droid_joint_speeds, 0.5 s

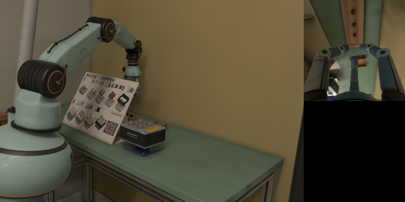R joints -42 50 53 -6 71 62, 479 440 161, 0 0 -100, 95 -31 0, 28, tips 0 -22 147, 19 11 146, -19 11 146. Torso joints 268. Base. Camera -120 -1060 472, 42 88 -22, 90 -43 5

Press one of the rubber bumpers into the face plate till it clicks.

[0.02, 0.18, 0.11, -0.01, -0.30, -0.30, 0.80, 0.000, 0.000, 0.000, 0.000, 0.000, 0.000, 0.000, 0.000, 0.000, 0.000, 0.000, 0.000, 0.000]
